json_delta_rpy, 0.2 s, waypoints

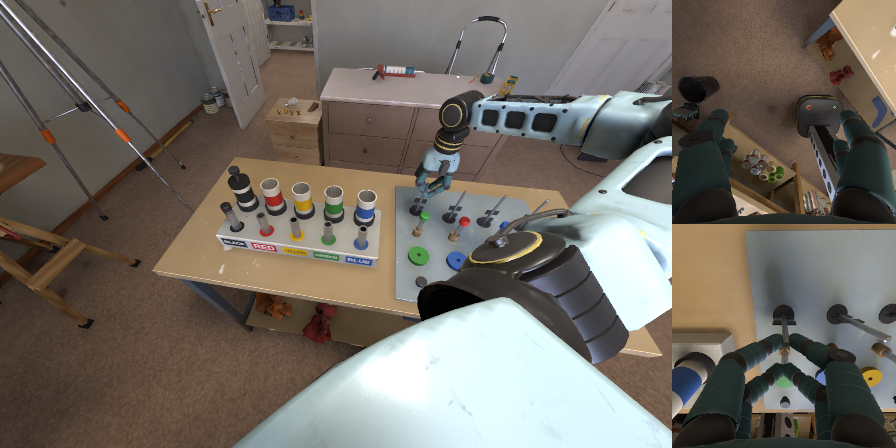R 347 -535 145, 0 0 -100, -71 -71 0, 2, tips 18 -7 131, 19 12 132, -19 5 130, -19 -7 130. L 442 360 323, 0 0 -100, 0 -100 0, 112, tips 19 66 131, 19 -66 131, -19 -66 131, -19 66 131. Base. Head -35 52. Camera 114 -45 590, 50 -36 -79, -58 -81 0

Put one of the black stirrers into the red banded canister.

{"right": {"position": {"x": 27.6, "y": 19.7, "z": 34.4}, "rotation": {"roll": 0.0, "pitch": 0.1, "yaw": 0.0}, "grip": 0.00, "thumb": {"thumb_x": 0.0, "thumb_y": 9.0, "thumb_z": -4.1}, "index": {"index_x": 0.0, "index_y": -15.0, "index_z": -6.9}, "middle": {"middle_x": 0.0, "middle_y": -10.2, "middle_z": -4.9}, "ring": {"ring_x": 0.0, "ring_y": 9.9, "ring_z": -5.0}}, "left": {"position": {"x": -0.1, "y": 0.3, "z": -0.1}, "rotation": {"roll": -0.1, "pitch": -0.1, "yaw": 0.0}}}
